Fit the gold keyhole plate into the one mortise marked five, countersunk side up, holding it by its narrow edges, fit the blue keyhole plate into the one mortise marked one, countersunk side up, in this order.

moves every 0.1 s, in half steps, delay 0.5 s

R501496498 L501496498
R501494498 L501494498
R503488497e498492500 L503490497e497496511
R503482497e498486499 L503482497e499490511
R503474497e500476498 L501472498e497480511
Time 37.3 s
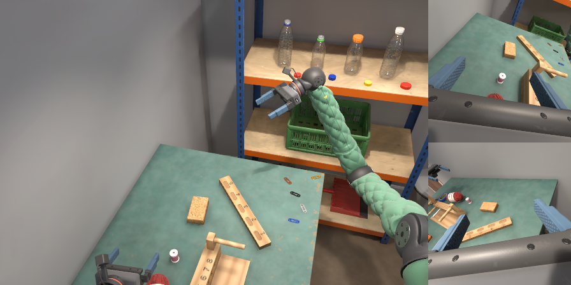C542 R534709521413536467470513594110e641796512 L435729386519538590598495482110e488750235

R501466498e500470500 L501468498e497474511
R501458498e498462500 L501460498e497468511
R501454498e498458500 L501454498e497462511
R501446498e499452502 L501446498e497458513
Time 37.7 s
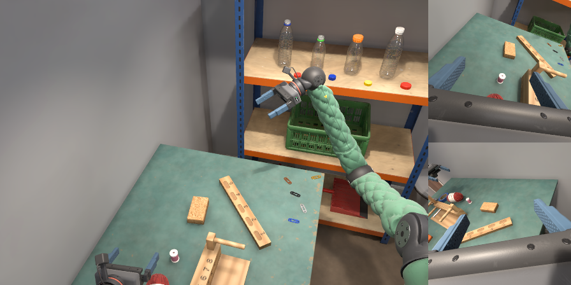C542 R534708521413536467470513594110e641795512 L435728386519538590598495482110e488750235

R503446497e499450504 L503446497e497458513
R503446497e499450504 L503448497e497458513
R501454498e498458500 L501456498e497462511
R501454498e498458500 L501456498e497462513
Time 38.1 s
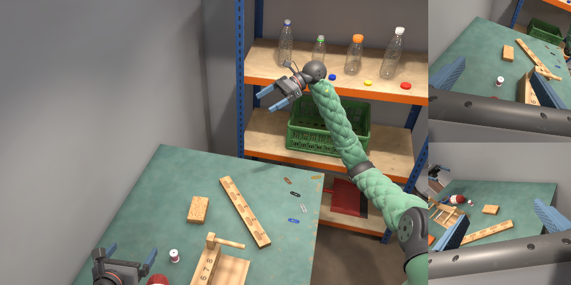C542 R534700521413536467470513594110e641789512 L434721386519538590598495482110e488743235

R501456498e500458500 L501456498e497462513
R501454496e500456500 L501454498e497462513
R503452495e498456500 L503452497e497460513
R503456497e498460500 L503456497e497464511
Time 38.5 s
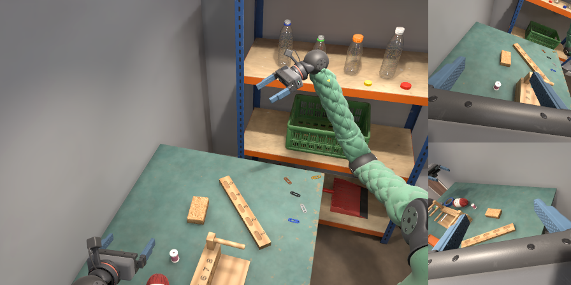C542 R534690521413536467470513594110e641778512 L435710386519538590598495482110e487733235

R501456498e498460500 L501458498e497464513
R501454498e498456500 L501456498e497462513
R503452497e500454502 L501452498e497460513
R503454497e500456502 L503454497e497462513
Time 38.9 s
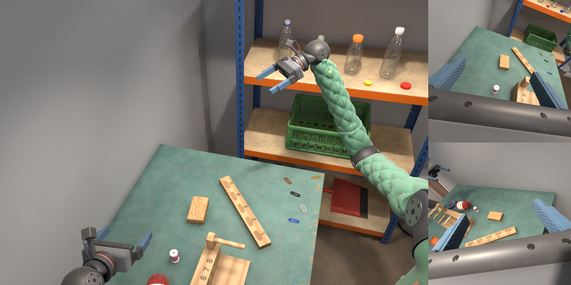C542 R534681521413536467470513594110e641769512 L434701386519538590598495482110e487724235

R503456497e498458500 L503456497e497464513
R501456498e498458499 L501458498e497464513
R501454498e498456500 L501456498e497462513
R501454496e498456500 L501454498e497462513
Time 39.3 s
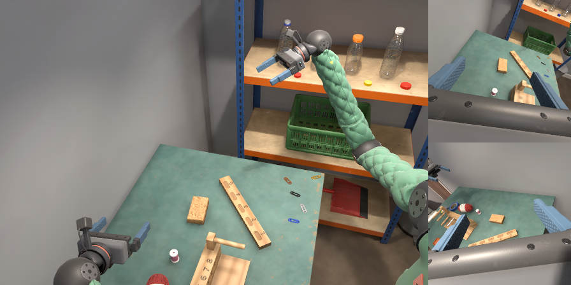C542 R534672521413536467470513594110e641760512 L435692386519538590598495482110e487715235

R503454495e498456500 L503454497e497460513
R503452497e498454500 L503452497e497460513
R503450497e498454500 L501450496e497458513
R503452497e498456500 L501454496e497460513
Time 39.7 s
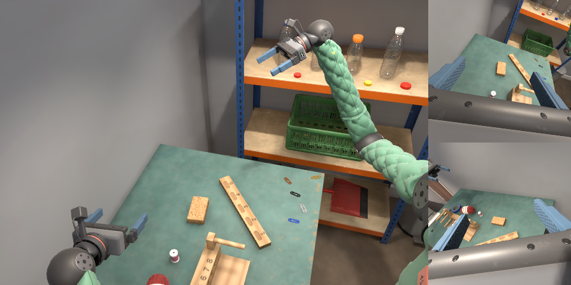C542 R534663521413536467470513594110e641751512 L435683386519538590598495482110e487706235

R501454498e498456500 L501456498e495462514
R501452498e499454502 L503452497e496460516
R503454497e499456502 L503454497e496462516
R503456495e498460500 L503458497e496466516
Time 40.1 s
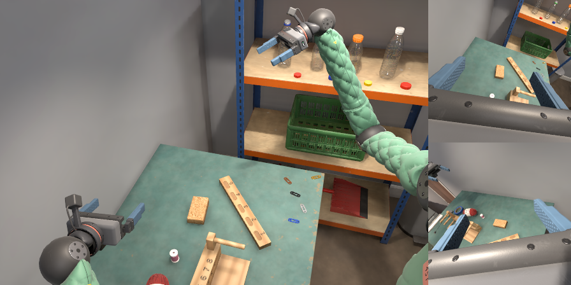C542 R534653521413536467470513594110e641741512 L435673386519538590598495482110e488697235

R503456495e498458500 L501458498e496464516
R501454498e498456500 L501454498e496462516
R503458497e498458500 L503458497e497464513
R503456497e498458500 L503456497e495462514
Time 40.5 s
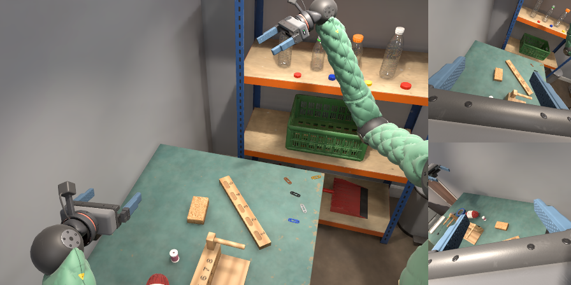C542 R534644521413536467470513594110e641732512 L435664386519538590598495482110e487687235

R503456495e498458500 L501456496e496462516
R501458496e498460500 L501460496e496464516
R501464498e500464498 L503466497e498470515
R503472497e499472496 L503472497e498476515
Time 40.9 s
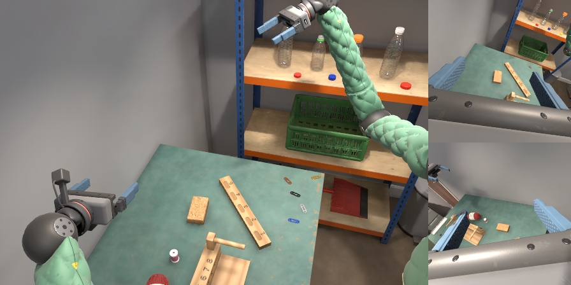C542 R534635521413536467470513594110e641723512 L434655386519538590598495482110e488678235

R503482497e498482499 L503480497e498486515
R503490497 Le496496516
hold
hold
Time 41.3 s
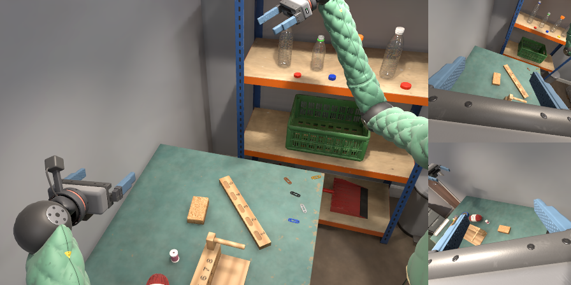C542 R533627521413536467470513594110e641715512 L434647386519538590598495482110e488670235

hold
R503494495
R503494495500500500460
R509504494502500500460
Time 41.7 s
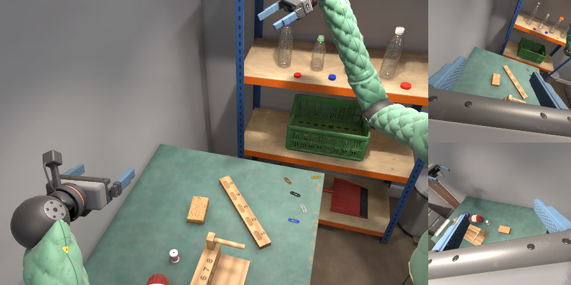C542 R534624521413536467470513594110e641711511 L435644386519538590598495482110e488666234

R518518491503500497460
R532538488503500495460 L501496498
R542558485503502495460
R547572484504502493460
R551584481504500493460
R551588481504500493460
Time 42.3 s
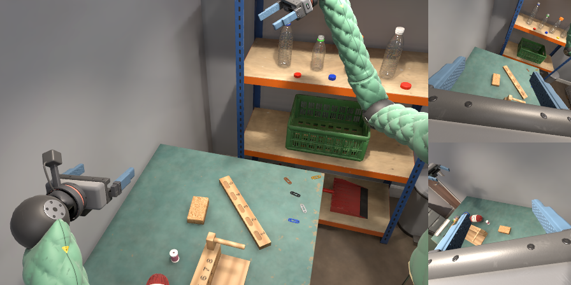C542 R534625521413537467470513595093e641712511 L435644386519538590598495482110e488666234

R551594481504500493500
R547590484504500493477
R545596484504500491500e535562437
R545596484504500491500
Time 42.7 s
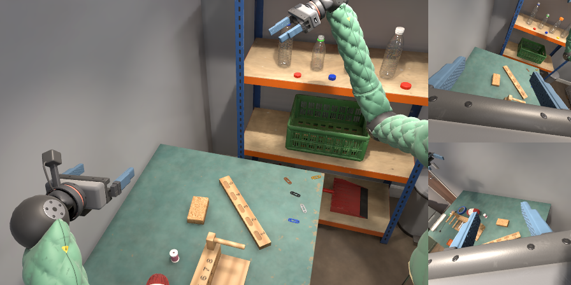C542 R542637519414541469472512595070e646722504 L434644386519538590598495482110e488666235

R544594485504502493500
R542596485504502493500
R540594486504500493500
R542598485504500493500e542544429
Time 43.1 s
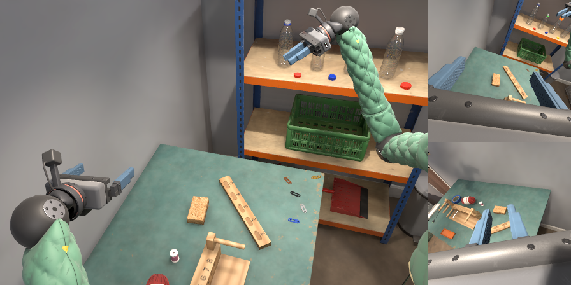C542 R552658515416546471472510596028e654738491 L435644386519538590598495482110e488666235

R540598486504500493500e539540428
R536596487504500493500e540532430
R536596487504502493500e542528429
R538598486504502493500e541526427
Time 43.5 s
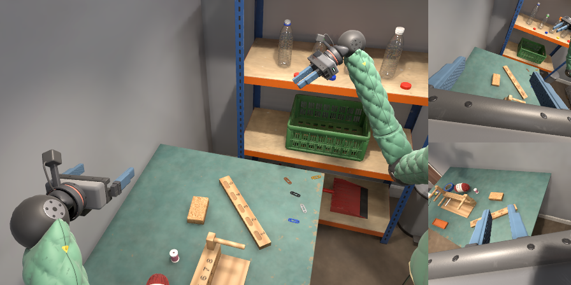C542 R561679512418551474474509596028e664750475 L435644386519538590598495482110e488666235

R536598487504500493500e540522430
R534598487504500493500e536516433
R532598488504502493500e534514433
R532600488506502492500e532512434
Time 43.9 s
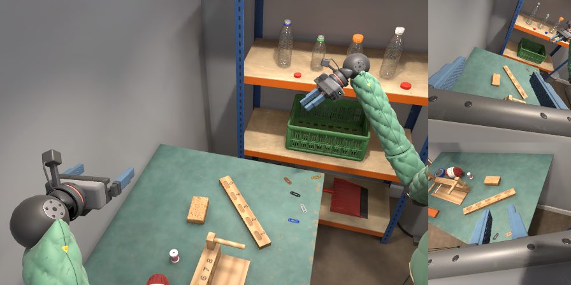C542 R569701510421556475475507596028e674760458 L435644386519538590598495482110e488666235

R532600488504502493500e527510437
R530602490504502493500e526508440
R529600491504500493500e523506445
R527598491504500493500e518504450
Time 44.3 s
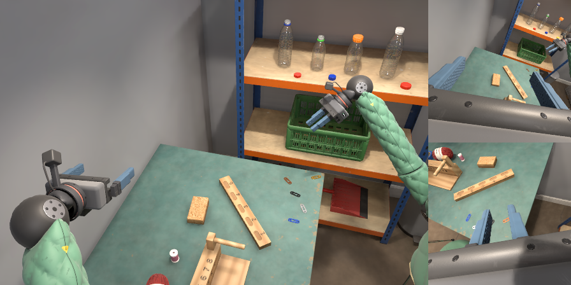C542 R577723507424561477476505597028e683765441 L435644386519538590598495482110e488666235

R525594492504502493500e515504453
R521580493504502493500e511502464
R516570492504502493500e508502473
R513558495504502493500e503502481
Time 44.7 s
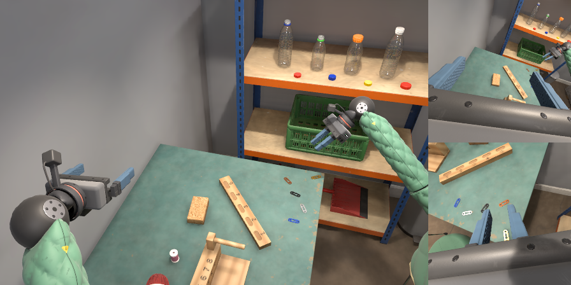C542 R583746505427565481477503597028e691767426 L434644386519538590598495482110e487666235

R511546495505500495500e500502485
R507530496503500497500
R505518497
hold
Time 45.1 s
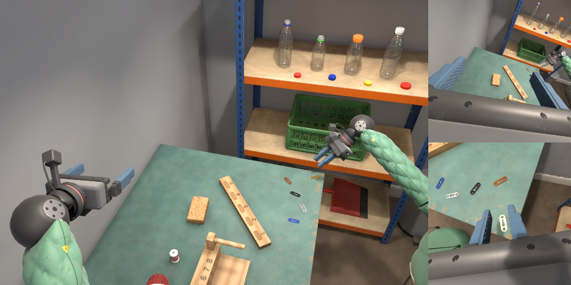C542 R588767504430570483478502598028e695768415 L435644386519538590598495482110e487666235

R502500500
hold
hold
hold
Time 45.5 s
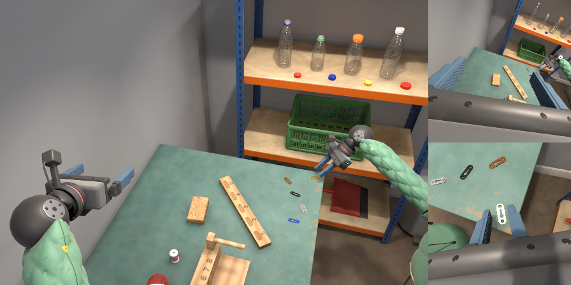C542 R590778503433573485478500598028e696768410 L434644386519538590598495482110e487666236

hold
R501494498
R501492496
hold
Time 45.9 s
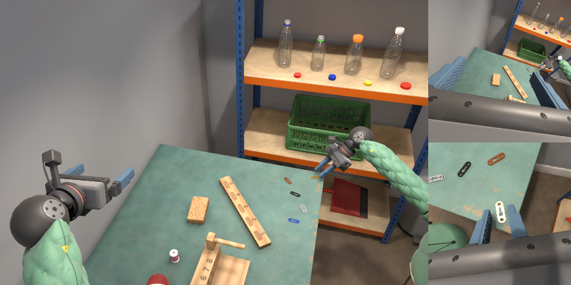C542 R590779503433573485479500598028e696768410 L434644386519538590598495482110e487666236

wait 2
R501498498
R497500497
R495502497
R493504496
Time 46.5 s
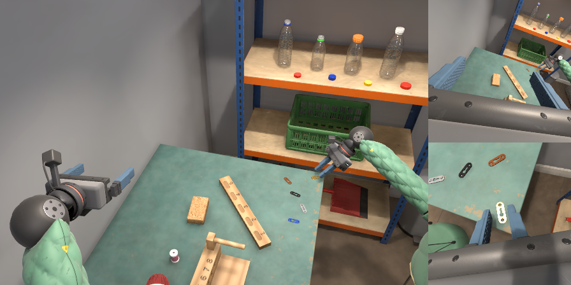C542 R590778503433573485479500598028e697768410 L434644386519538590598495482110e487666235

R493504496
R493504496
R495504497
R497504497
R500504498
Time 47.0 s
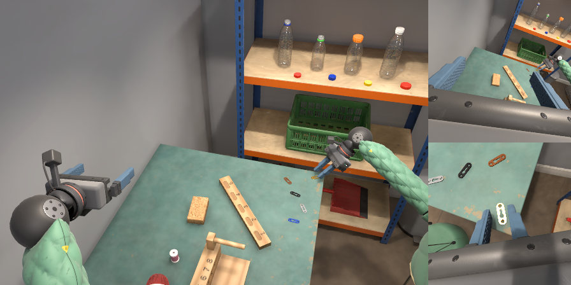C542 R590779503433573485479500598028e696768410 L434644386519538590598495482110e487666235

R500502498
R501502498
R501502498
R501502498
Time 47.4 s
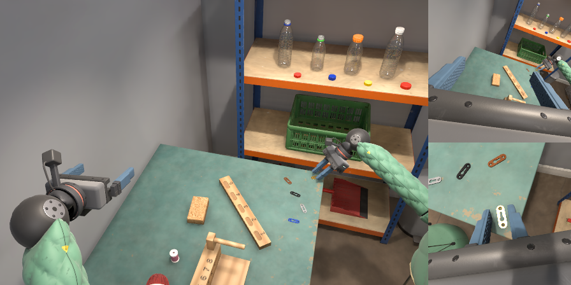C542 R588781502433573485479500598028e695769409 L434644386519538590598495482110e487666236

R501502498
R501496498
hold
hold
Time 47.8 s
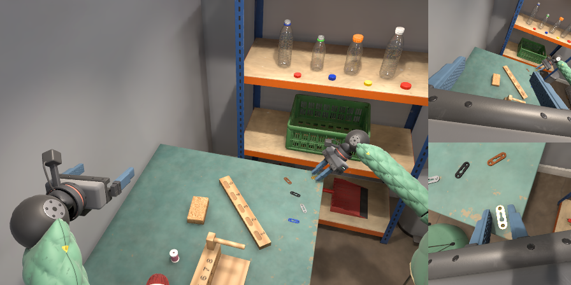C542 R588782502433573485479500598028e695769409 L434644386519538590598495482110e487666235

hold
hold
hold
R502496500502500500484
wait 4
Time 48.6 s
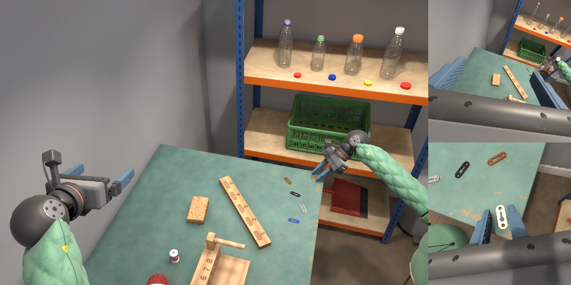C542 R588782502433573485479500598028e695769409 L434644386519538590598495482110e487666235

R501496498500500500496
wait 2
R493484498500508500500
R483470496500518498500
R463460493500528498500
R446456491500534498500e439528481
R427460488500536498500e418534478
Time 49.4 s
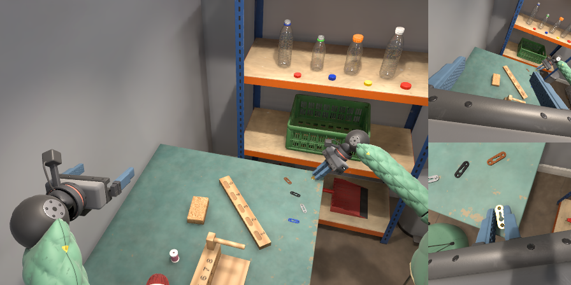C542 R588782502433573486479500598014e695768409 L434644386519538590598495482110e487666236

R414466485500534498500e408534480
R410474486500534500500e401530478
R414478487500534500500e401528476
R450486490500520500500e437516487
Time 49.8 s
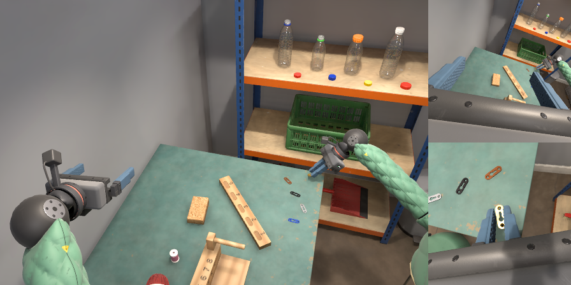C542 R582776502433574496494500600014e692770407 L435644386519538590598495482110e487666235

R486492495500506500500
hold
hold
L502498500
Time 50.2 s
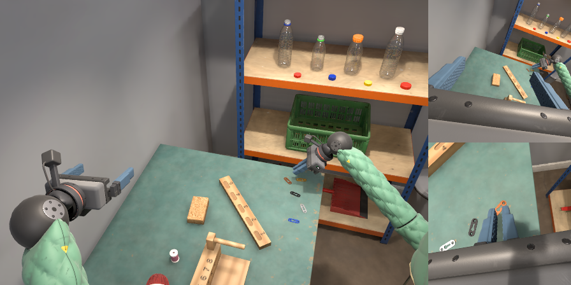C542 R563770499434575513520501598010e674777402 L434644386519538590598495482110e487666236

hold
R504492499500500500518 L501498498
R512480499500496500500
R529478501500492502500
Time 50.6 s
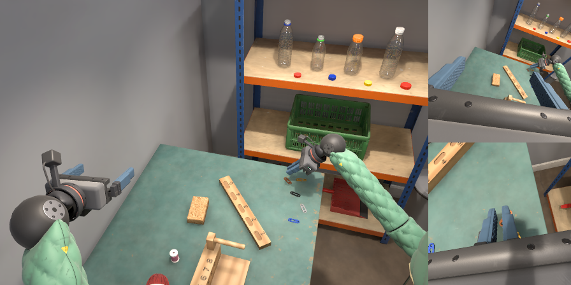C542 R559769498436575516526501597010e667779399 L435644386519538590598495482110e488665235

R553494505500490502500
R563516504500490502500e546488492
R555534504500490502500e539490484
R538544503502490501500e529492486
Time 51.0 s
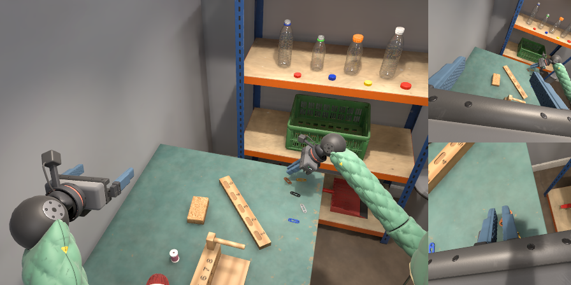C542 R559768498436575516525501597016e667779400 L434644386519538590598495482110e488666235

R523542500502492501500
R512532499500494502500
R508522500500496500500
R506508499
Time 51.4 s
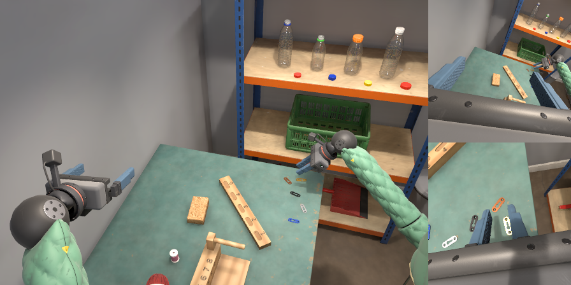C542 R570769499434574512518501598028e676777400 L435644386519538590598495482110e488665235

hold
R501498498
hold
hold
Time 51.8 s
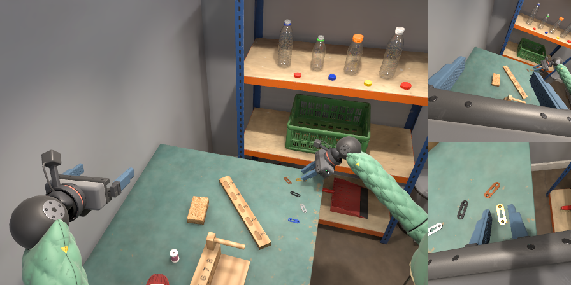C542 R574778500432573508513500599028e682775397 L434644386519538590598495482110e487666235

hold
hold
R500500500
R496502499
R494504500
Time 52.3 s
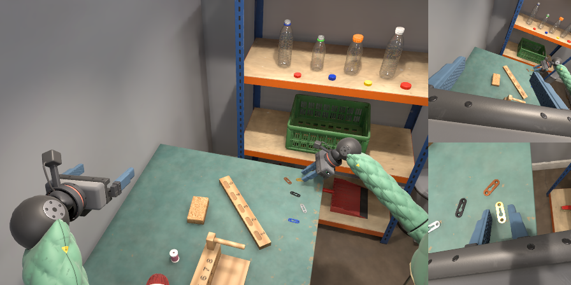C542 R575779500433573508512500599028e682775397 L435644386519538590598495482110e487666235

R494504500
R494504500
R494504500
R496504499
R498504499500498500500
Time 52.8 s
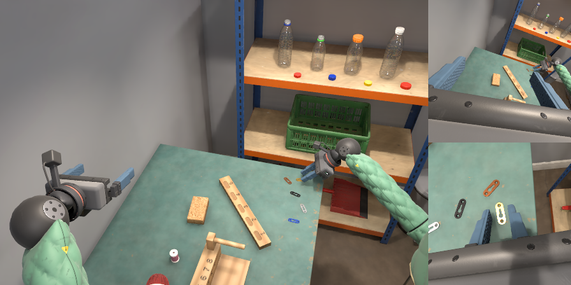C542 R574780500433573508512500599028e682775397 L435644386519538590598495482110e488666235

R500504498
R502504500
R502504500
R502496500
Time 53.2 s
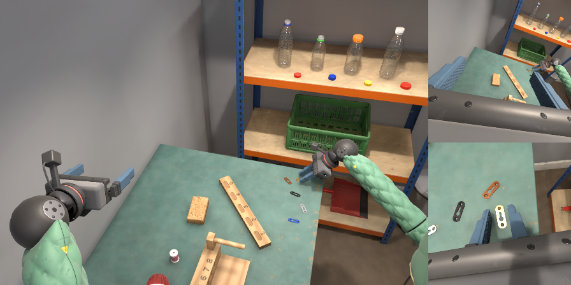C542 R572781500433573508512500599028e681775397 L434644386519538590598495482110e488666235

hold
hold
hold
R501498498
